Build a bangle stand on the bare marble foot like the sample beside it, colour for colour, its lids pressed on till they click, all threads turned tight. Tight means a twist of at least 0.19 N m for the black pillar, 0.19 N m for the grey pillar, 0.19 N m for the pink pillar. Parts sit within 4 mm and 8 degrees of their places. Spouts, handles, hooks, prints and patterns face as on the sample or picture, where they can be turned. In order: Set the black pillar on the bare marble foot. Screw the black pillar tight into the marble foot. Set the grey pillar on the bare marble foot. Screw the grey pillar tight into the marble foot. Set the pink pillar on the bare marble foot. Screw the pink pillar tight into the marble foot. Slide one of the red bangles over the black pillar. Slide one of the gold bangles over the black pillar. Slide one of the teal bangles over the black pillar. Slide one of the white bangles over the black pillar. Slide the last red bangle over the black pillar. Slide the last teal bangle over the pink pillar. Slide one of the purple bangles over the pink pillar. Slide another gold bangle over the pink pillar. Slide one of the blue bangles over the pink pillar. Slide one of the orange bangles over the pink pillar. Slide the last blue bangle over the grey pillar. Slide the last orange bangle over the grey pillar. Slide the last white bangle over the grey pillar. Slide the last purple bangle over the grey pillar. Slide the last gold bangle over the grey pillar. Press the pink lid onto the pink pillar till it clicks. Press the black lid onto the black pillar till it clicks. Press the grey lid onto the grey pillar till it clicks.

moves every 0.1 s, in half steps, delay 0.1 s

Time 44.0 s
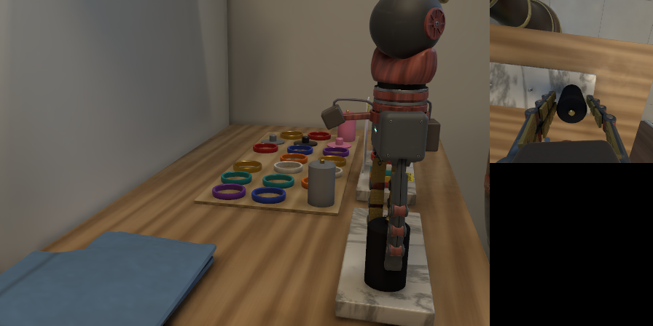C516 R544574403500600501488501401066e597420438

hold
hold
hold
hold
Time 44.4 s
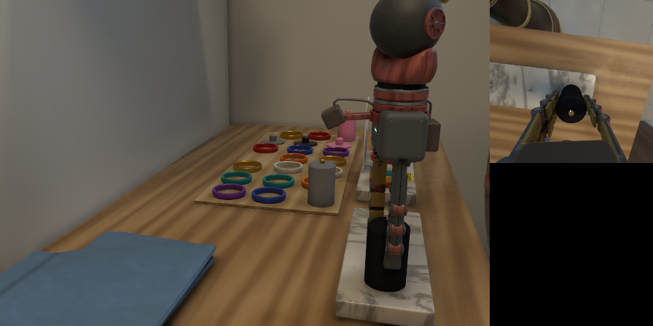C516 R544574403500600501488501401053e597420438

hold
R503498503499500502492
hold
R503498503500516500500
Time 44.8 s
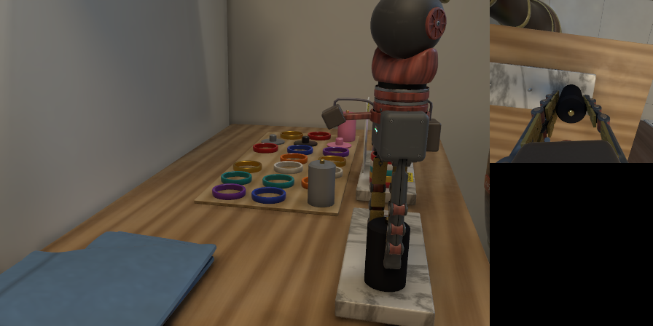C516 R544574403499600501488501401052e598420438

R503498503498544499500
R503498503498574499500
R503498503498594499500
R503498503498606499500
